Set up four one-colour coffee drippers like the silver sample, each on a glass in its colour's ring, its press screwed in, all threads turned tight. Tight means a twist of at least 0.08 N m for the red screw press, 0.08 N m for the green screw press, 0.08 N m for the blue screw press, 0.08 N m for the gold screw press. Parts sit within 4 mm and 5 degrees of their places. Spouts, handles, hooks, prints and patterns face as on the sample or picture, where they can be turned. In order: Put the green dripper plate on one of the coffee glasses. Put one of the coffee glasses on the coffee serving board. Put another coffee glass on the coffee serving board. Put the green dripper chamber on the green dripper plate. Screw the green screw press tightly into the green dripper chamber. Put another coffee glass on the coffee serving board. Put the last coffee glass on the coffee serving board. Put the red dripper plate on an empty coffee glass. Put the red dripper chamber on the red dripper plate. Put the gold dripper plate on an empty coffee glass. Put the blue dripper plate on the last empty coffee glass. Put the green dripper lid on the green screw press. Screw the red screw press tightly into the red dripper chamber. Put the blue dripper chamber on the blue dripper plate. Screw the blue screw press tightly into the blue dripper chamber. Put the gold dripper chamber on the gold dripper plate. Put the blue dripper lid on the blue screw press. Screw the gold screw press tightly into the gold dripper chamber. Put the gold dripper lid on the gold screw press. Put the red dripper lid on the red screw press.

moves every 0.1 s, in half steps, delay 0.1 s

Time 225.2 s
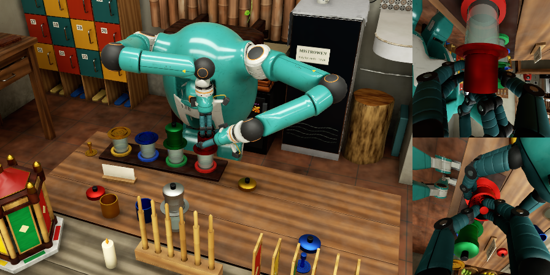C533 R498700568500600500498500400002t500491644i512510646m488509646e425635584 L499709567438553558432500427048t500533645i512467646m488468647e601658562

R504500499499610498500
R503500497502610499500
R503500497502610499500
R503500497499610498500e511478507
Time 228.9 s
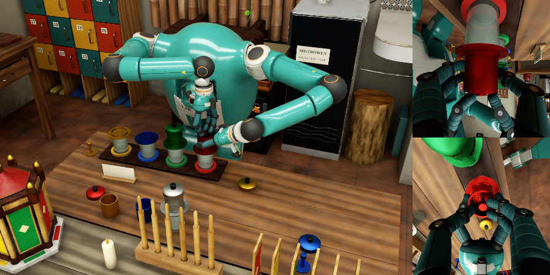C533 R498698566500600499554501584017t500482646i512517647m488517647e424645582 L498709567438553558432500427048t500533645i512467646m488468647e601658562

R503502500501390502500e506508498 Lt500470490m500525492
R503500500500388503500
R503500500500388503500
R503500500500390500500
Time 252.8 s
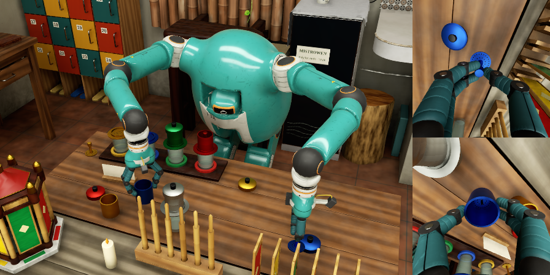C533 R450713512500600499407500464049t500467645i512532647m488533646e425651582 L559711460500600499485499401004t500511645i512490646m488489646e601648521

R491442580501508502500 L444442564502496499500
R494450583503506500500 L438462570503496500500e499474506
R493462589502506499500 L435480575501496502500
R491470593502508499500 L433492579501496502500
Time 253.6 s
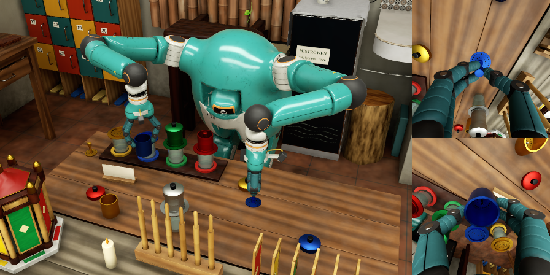C533 R446695551500600499403500476049t500467645i512532647m488533646e401637609 L532700491500600499491499400004t500511645i512490646m488489646e601640522

R493484594500506500500e469486575 L432510578501496502500
R492496597502508499500e475490576 L435526575501496502500
R491504596502508499500 L437536571501496502500
R492516584503508500500 L444542564502496499500
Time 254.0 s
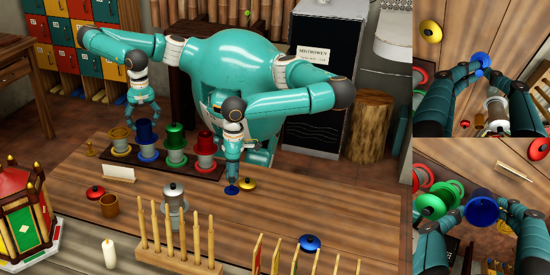C533 R444693572500600499402500481049t500467645i512532647m488533646e394634626 L517704508500600499493499400004t500511645i512490646m488489646e592639519

R494524570503508500500 L451536554
R497530549502508499500 L464530541501496502500
R498526533502506499500 L473522530501496502500
R500516516 L487512516
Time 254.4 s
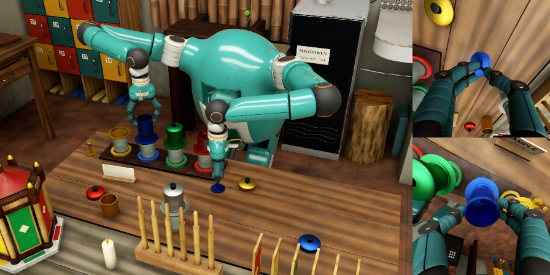C533 R443698585500600500401500487049t500467645i512532647m488533646e391635639 L508712519500600500496500400004t500511645i512490646m488489646e582643516

R500506503500502500500 L497504505
hold
hold
R499504493
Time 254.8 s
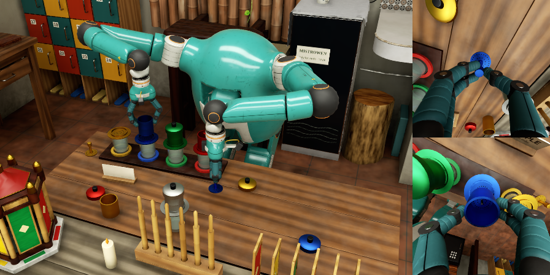C533 R443700587500600500401500488049t500467645i512532647m488533646e391636641 L507713521500600500497500400004t500511645i512490646m488489646e580643516

R501510486
R501512489
R501512494
R499512498
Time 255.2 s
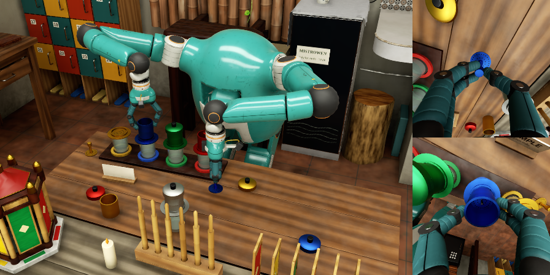C533 R443702584500600500401500488049t500467645i512532647m488533646e391637639 L507713520500600500497500400004t500511645i512490646m488489646e580643516

R500510500
R500508500
R500508500
hold
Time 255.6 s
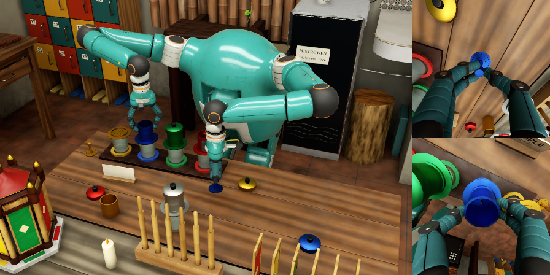C533 R443704584500600500401500488049t500467645i512532647m488533646e391638638 L507713520500600500497500400004t500511645i512490646m488489646e580643516

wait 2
Rt500507499i500495499m500495499
R500498500t500501500i500499500m500499500
R500496500t500498500i500502500m500502500
Rt500497500i500503500m500503500
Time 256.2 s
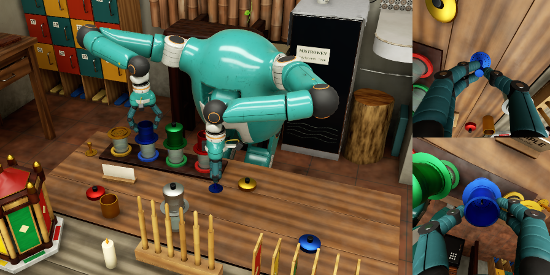C533 R443704584500600500401500488051t500466646i512533647m488534647e390638638 L507713520500600500497500400004t500511645i512490646m488489646e580643516

R500498500t500497500i500504500m500504500
Rt500493500i500507500m500507500
Rt500490500i500510500m500510500
Rt500491500m500508500
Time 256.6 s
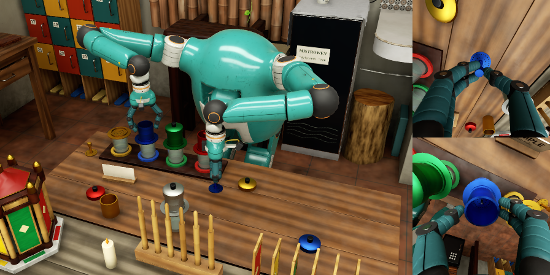C533 R443704584500600500401500488061t500461646i512539647m488539647e390638638 L507712520500600500497500400004t500511645i512490646m488489646e580643516

hold
hold
R500500500500506500500t500498500i500503500m500502500 L492492506500498500500
R500500500500512500500i500502500m500502500 L484484516500496500500
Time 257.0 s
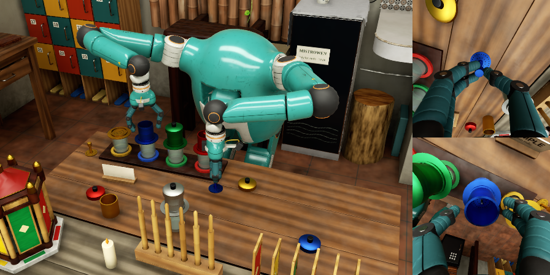C533 R443704584500600500401500488075t500454646i512545647m488545647e390638638 L506712521500600500497500400004t500511645i512490646m488489646e580643516

R500502500500522500500 L474474525500492500500
R500504500500530500500t500499500 L467468532500488500500
R499504498500534500500 L461462540500488500500
R499504498500534500500 L455456546500488500500
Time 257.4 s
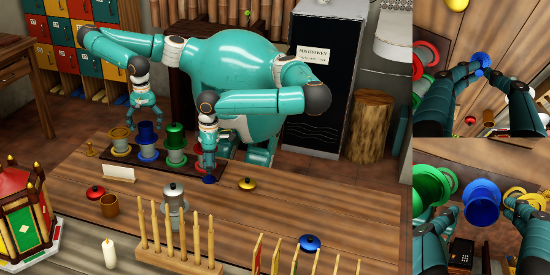C533 R443704584500600500400500507077t500452646i512546647m488547647e390638638 L500706526500600500504500400004t500511645i512490646m488489646e575641516

R499504498507532499500 L452452548500488500500e444466510
R499504498517526496500e506496476 L452454548502486499500
R497504497523520494500 L452456548503486500500t500490496m500511495
R497504497526518491500 L452454548501488502500
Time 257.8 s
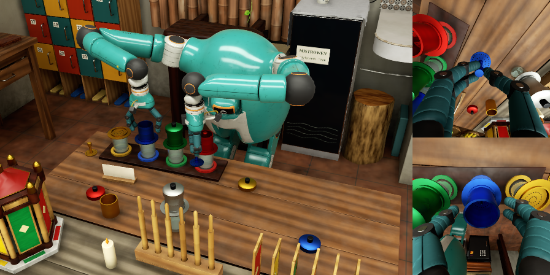C533 R443705584503600508404500528078t500452646i512546647m488547647e391638635 L490696537500600500514500401004t500511645i512490646m488489646e563635518

R497504497528518490500 L452456548500488500500
R497504497529518489500 L450456549500488500500
R497504497528518487500 L450458549500488500500
R497504497527518488500 L450458549500488500500
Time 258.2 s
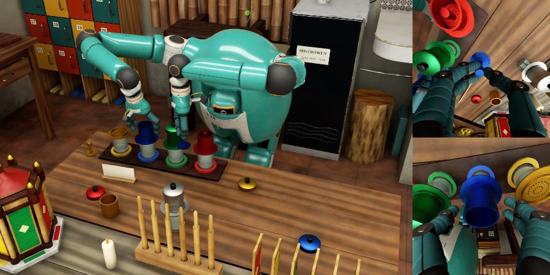C533 R443706584513595528409500541078t500452646i512546647m488547647e392640629 L479686547500600500523500403004t500511645i512490646m488490646e551629522

R497504497525518487500 L450460552501488502500
R497506497527518485500 L448464553501488502500
R497506497526516484500 L445478553500486500500
R496506498526516484500 L444492554500486500500
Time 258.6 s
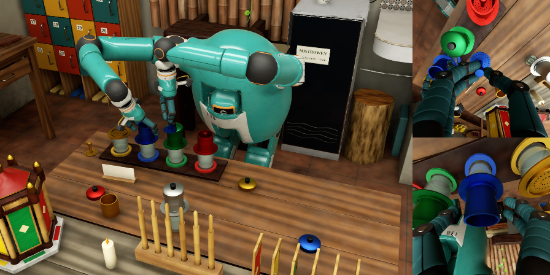C533 R443707584528585544415500553078t500452646i512546647m488547647e392643625 L468678559500600500532500405004t500511645i512490646m488490646e538624529

R497506500524518482500 L444502557500488500500
R497506500523518481500 L442506559501488502500
R496506498523518481500 L441510557501488502500
R496506498523518481500 L444516554500488500500
